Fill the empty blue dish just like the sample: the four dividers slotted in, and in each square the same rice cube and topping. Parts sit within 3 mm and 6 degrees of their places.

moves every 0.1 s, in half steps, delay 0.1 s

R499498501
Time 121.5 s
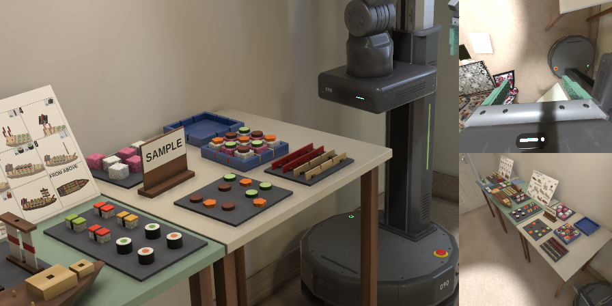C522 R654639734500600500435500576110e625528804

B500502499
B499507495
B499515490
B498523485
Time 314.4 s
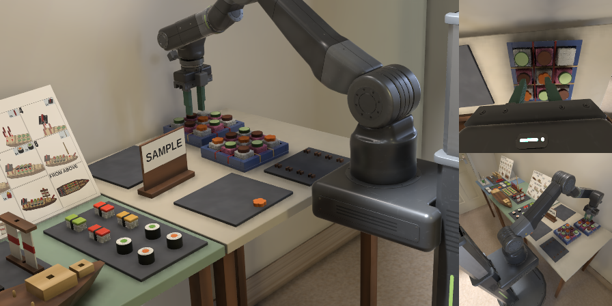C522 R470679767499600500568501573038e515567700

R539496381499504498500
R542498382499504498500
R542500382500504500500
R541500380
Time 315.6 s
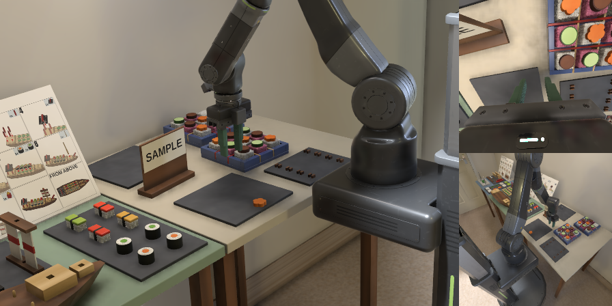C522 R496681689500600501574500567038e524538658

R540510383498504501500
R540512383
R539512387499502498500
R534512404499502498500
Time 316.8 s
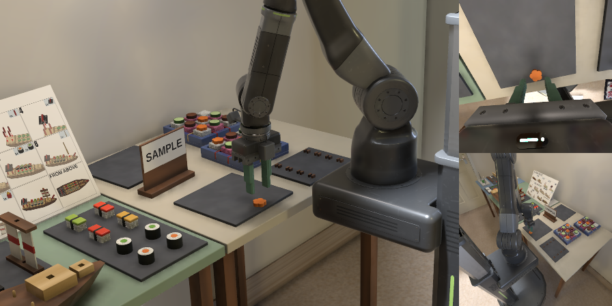C522 R509685650500600500576500565038e524537635

hold
R501500502
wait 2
R503522500500498500500
R503544500500496500500
R503542500
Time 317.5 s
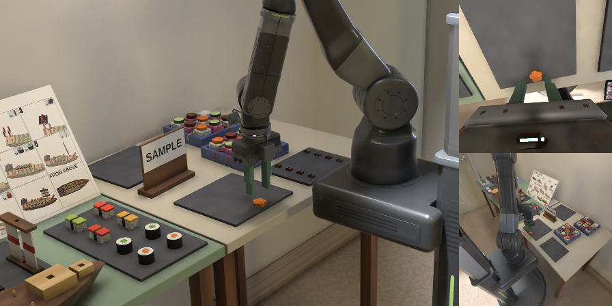C522 R509689650500600500576500565038e517541634

R503528500
R503514500
hold
hold
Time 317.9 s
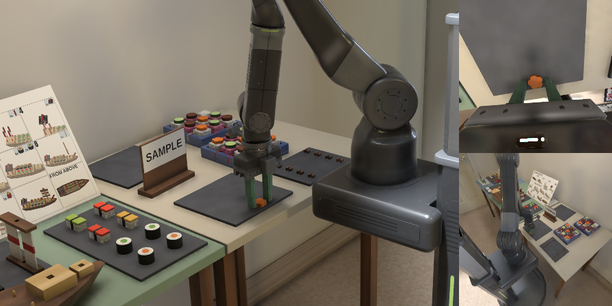C522 R509694650500600500575500566038e512545634

R501498502500500500497
R501500502500500500496
hold
hold
hold
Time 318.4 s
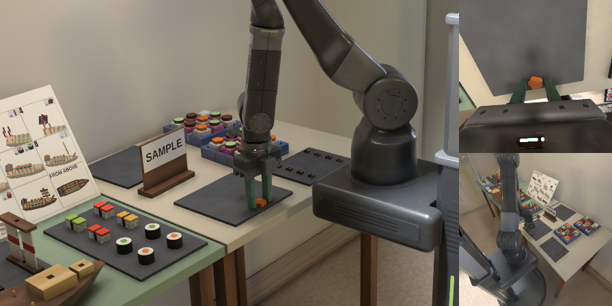C522 R509695650500600500575500566034e512545634

R502500499500500500497
hold
R501498502500500500497
R501498502
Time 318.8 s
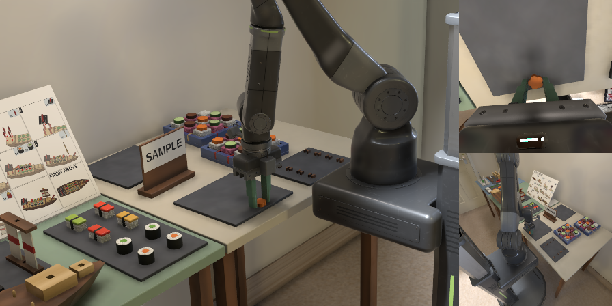C522 R509694650500600500575500566030e512545634

R501500502500500500497
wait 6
R503498500
hold
hold
hold
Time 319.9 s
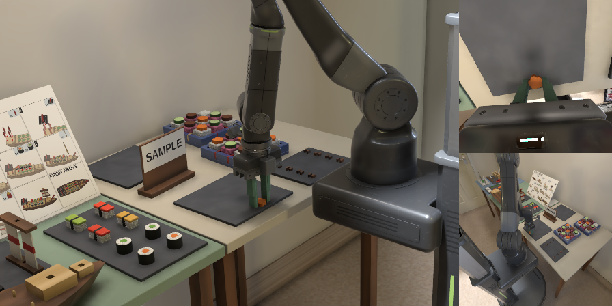C522 R509694650500600500575500566028e512545634

R503476500
R501454507
R493454542498504501500
R481466581500510500500
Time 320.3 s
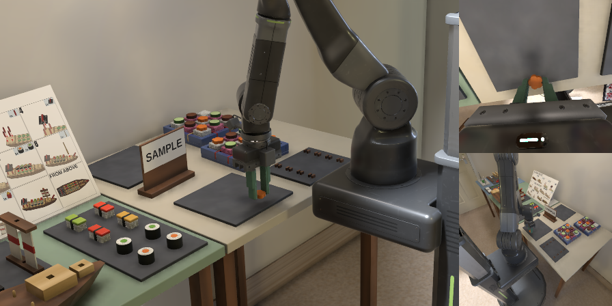C522 R509687654500600500576500565028e521538638

R473472608500512500500
R469476619500514500500
R469478625500514500500
R470482627502514499500
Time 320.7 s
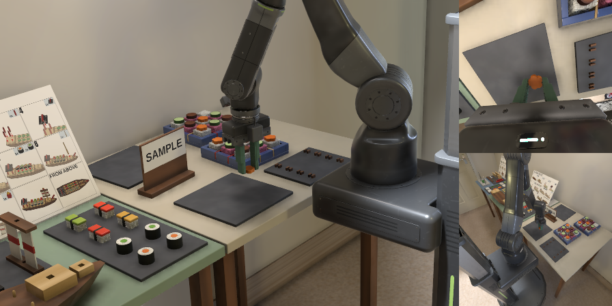C522 R502682679500600499582501557028e526537655

R470484627503514500500
R467486626503514500500
R469490628502514499500
R470492627502514499500
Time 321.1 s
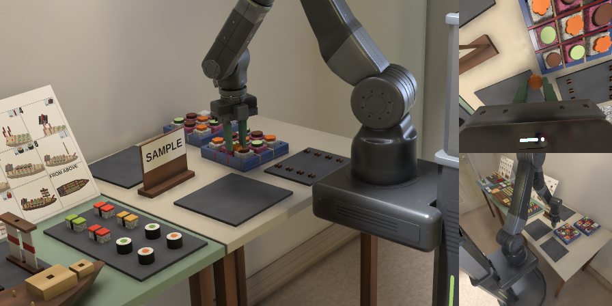C522 R495679707500600499588500548028e526541670

R469492625503514500500
R469494625501516502500
R469496625501516502500
R469496625502514499500
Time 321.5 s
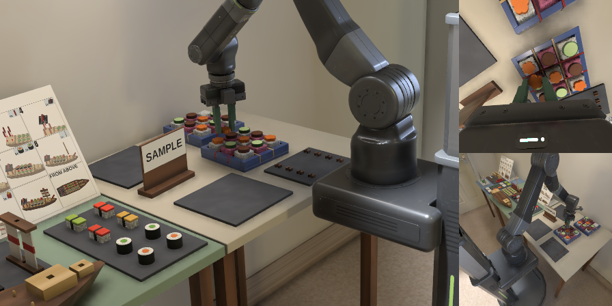C522 R488677735500600499593501537028e523549685

R470498624502514499500
R470500624501514502500
R468500623501514502500
R468502623501514502500
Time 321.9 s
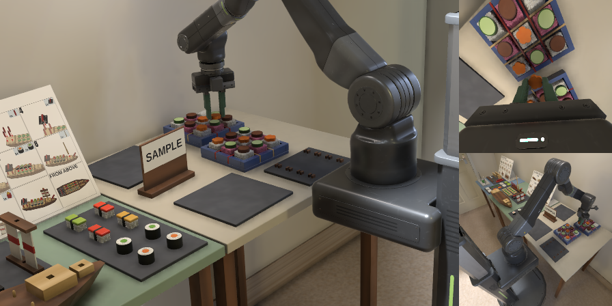C522 R481677763500600499596500527028e520563700

R469506622503514500500
R472508620503514500500
R475510601501512502500
R480510576501508502500
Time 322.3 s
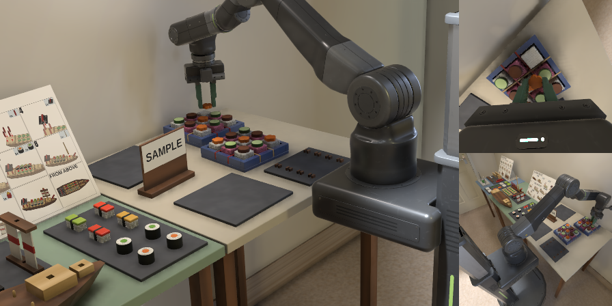C522 R475679789500600499599500517028e516584714

R488504541
hold
hold
hold
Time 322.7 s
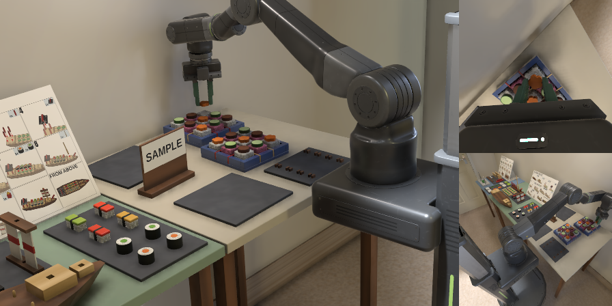C522 R473680794500600500599500516028e515590717

hold
hold
R499498496500502500500
R499496496
hold
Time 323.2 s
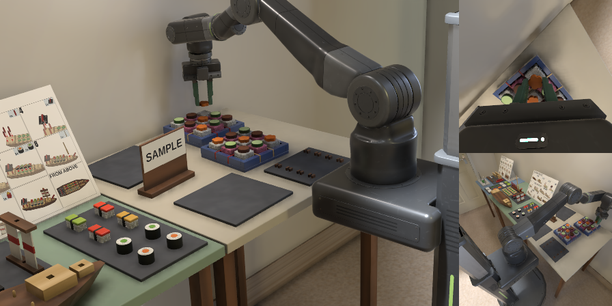C522 R473680794500600500599500515028e515590717

R500498497
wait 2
R500516497500498500500
R500530497
R500528497
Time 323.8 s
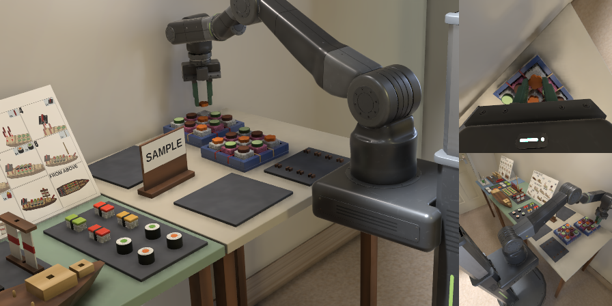C522 R473683794500600500599500516028e515592717

R503516497500500500510
R503506497
hold
hold
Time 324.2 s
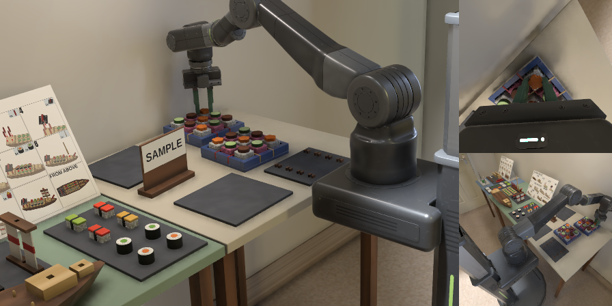C522 R473686794500600500599500516028e514593718

hold
hold
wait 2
R500478497
R499456496500496500500
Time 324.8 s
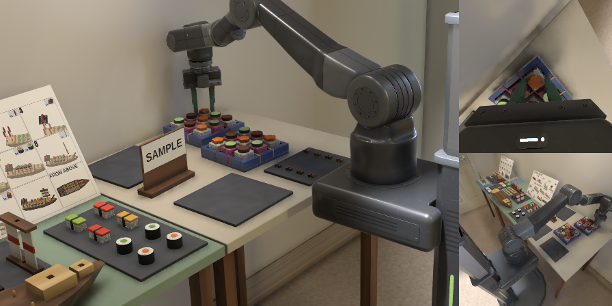C522 R473686794500600500599500516038e515592717

R493442482500474500500
R487438469500452500540
R482432460500438500540
R483428457500432500540
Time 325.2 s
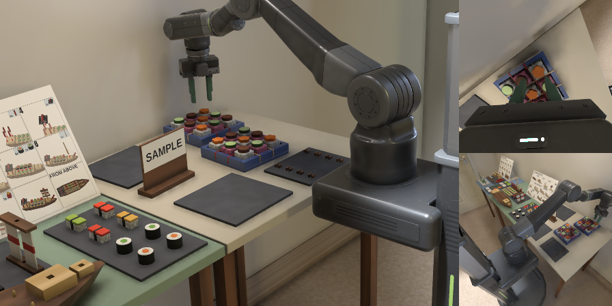C522 R471673789500600500592500540038e515582712

R484442459500440500540
R486462465500454500540
R491480479500474500540
R496492493500492500530
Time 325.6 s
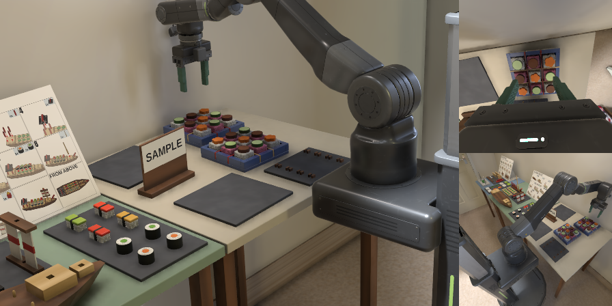C522 R467662781500600500568500573090e515575707

hold
hold
hold
hold
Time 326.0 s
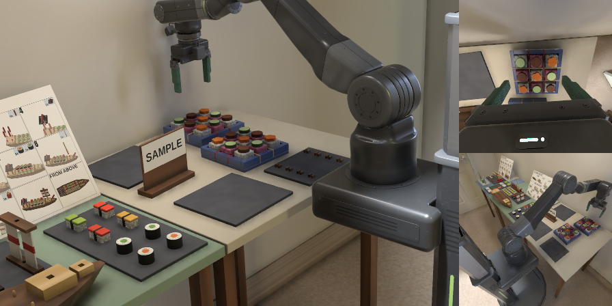C522 R467662781500600500567500574110e515575707

hold
hold
hold
hold
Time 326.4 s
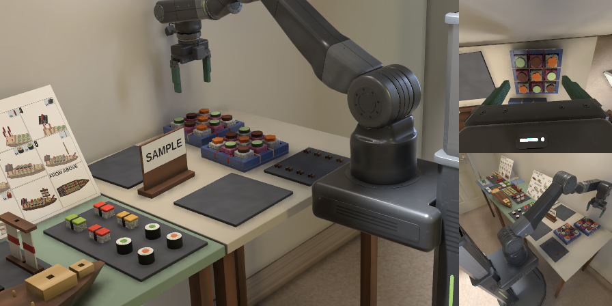C522 R467662781500600500567500574110e515575707

hold
hold
hold
hold
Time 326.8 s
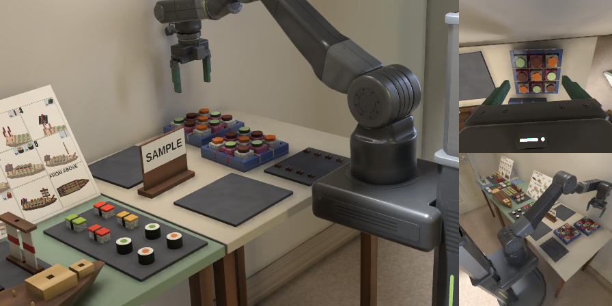C522 R467662781500600500567500574110e515575707

done
